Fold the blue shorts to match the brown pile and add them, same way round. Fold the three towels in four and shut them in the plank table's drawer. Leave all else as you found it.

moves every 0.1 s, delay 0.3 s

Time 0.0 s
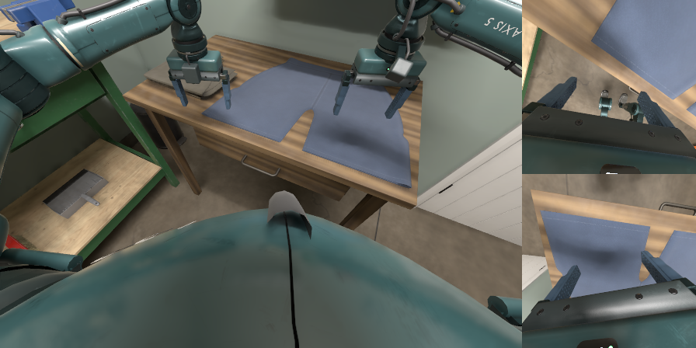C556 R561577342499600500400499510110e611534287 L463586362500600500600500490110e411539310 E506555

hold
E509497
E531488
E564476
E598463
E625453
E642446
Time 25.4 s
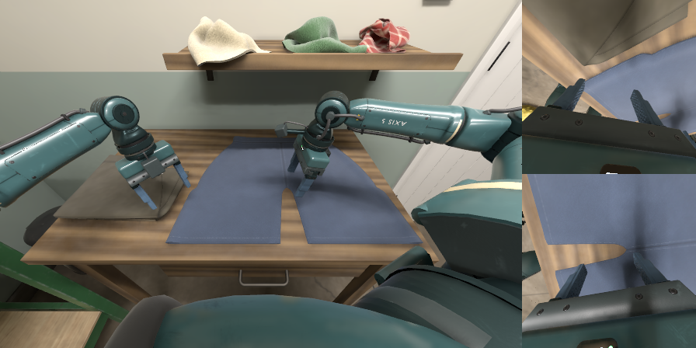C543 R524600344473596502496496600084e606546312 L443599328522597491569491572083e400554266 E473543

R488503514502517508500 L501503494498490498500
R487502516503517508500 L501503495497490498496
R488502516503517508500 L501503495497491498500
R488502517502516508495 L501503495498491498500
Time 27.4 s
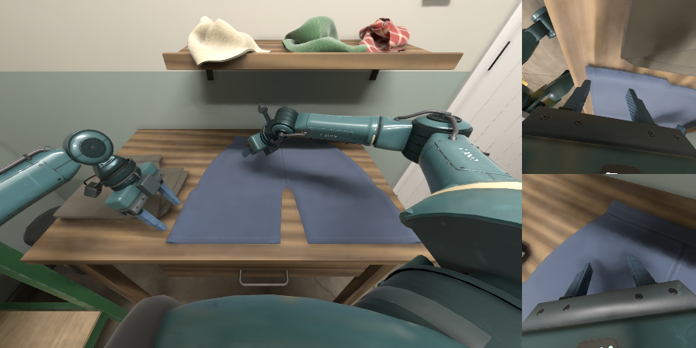C543 R492604392458574552578500563063e581556328 L445605318540592498511498599064e389562253 E473543

R482501531502503501500 L500502497499495498500
R484501527502503501500 L500502498499496499500
R490500517 L501501499
L501500499500499500500
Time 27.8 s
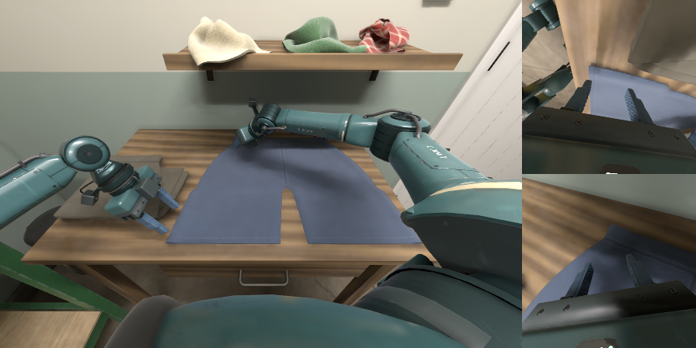C543 R484605406459572556581500559060e567557332 L445606317542591500503499600061e388563251 E473543

hold
hold
R499505507 L502504501
R497511514 L504509501
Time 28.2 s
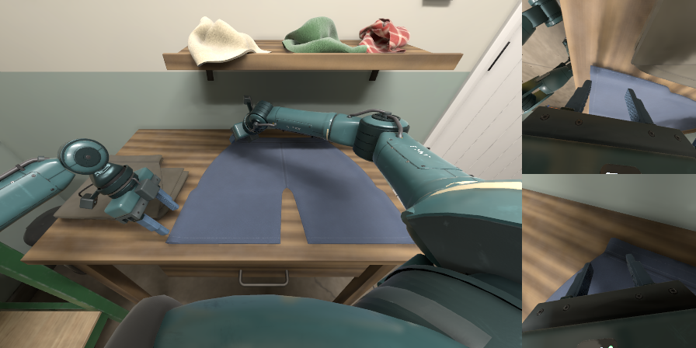C543 R481605410459571558582500557060e562558333 L445606316542591500500500600061e388563250 E473543

R496515519 L506513501499500500500
R496515520 L506514501
R497514519 L506513501
R497512516 L505511501
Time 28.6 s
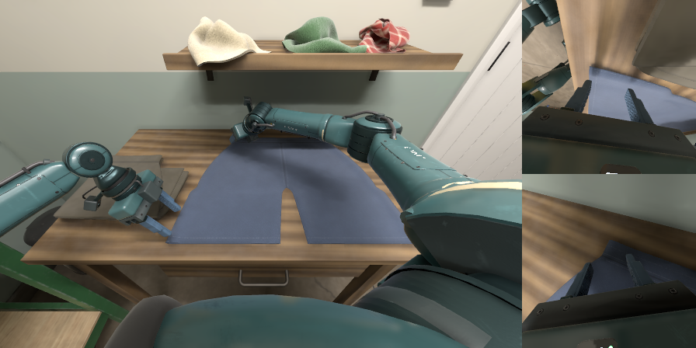C543 R480609415459571558582500557060e557559334 L446610317542591500500500600061e389565251 E473543

R499507510 L503506500
L501502500
hold
R500501500
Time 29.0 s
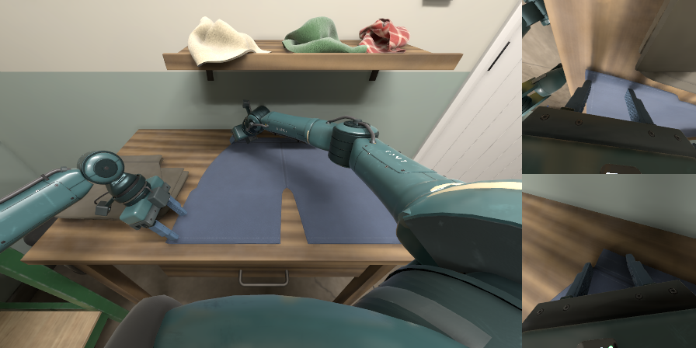C543 R479613422459571558582500557060e548562333 L448614317542591499500500600061e390567251 E473543

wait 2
R501501499 L500501501
R503502498 L500502502
R503503498 L499503502
R502504499 L499504501
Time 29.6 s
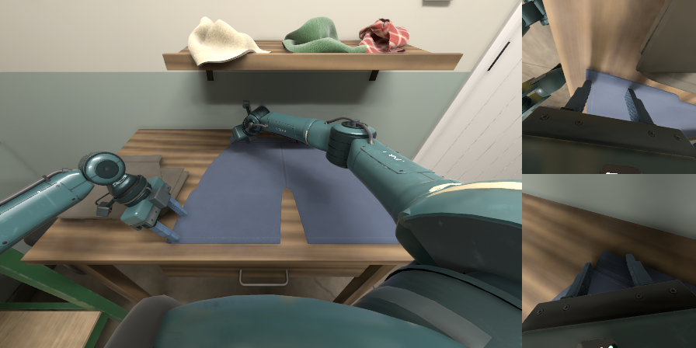C543 R479613422459571558582500557060e548562333 L448614317542591500500500600061e390567252 E473543

L499504501
L500504501500500499497
R501505499 L500504500500500499508
L499504500
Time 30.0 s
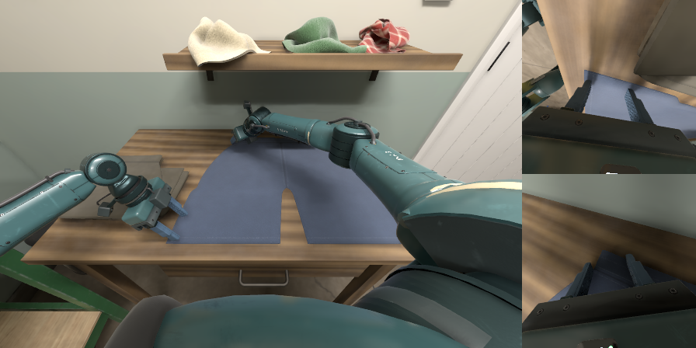C543 R480613422459570558582500557060e550562333 L448616318542591500500500600061e390568252 E473543

L499505500
R500505500
R500506500 L499504500
hold
R501506500499500499490 L499504500500500501492
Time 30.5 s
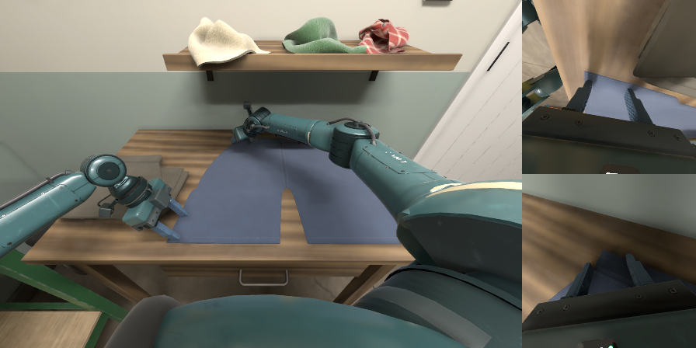C543 R480614422459570559582500557060e549562333 L448616318543590500500500600059e390568252 E473543

R501505500499500499490
R501505500499500500490
R500505499499500500503 L500504500500500500503
R500505499499500500497 L500504500500500500495
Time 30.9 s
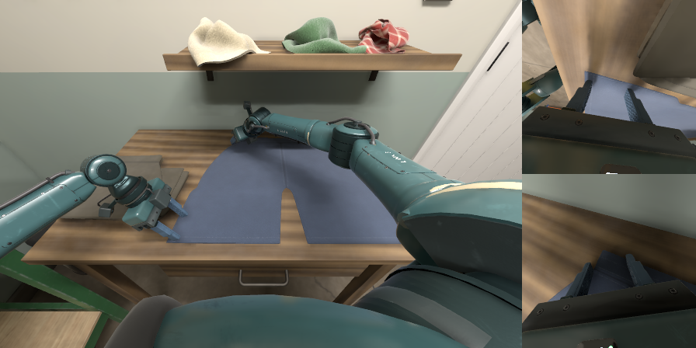C543 R480613422459570559582499557055e549562334 L448616318543590500500500600053e390568252 E473543

hold
R500506500
hold
R500505499499500499491 L499504500500500501493
